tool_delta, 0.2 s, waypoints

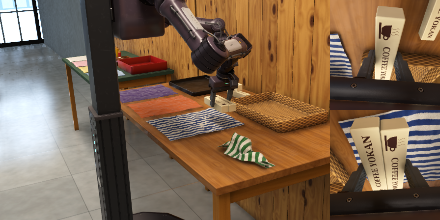R 200 482 1577, -11 94 32, -94 0 -34, 63. L 288 482 1893, 14 94 -31, 91 -1 41, 32. Base. Camera 588, -2 30 95, 100 6 0

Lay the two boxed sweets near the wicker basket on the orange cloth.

R500500499500500500497 L499500500500500500497 B501504504
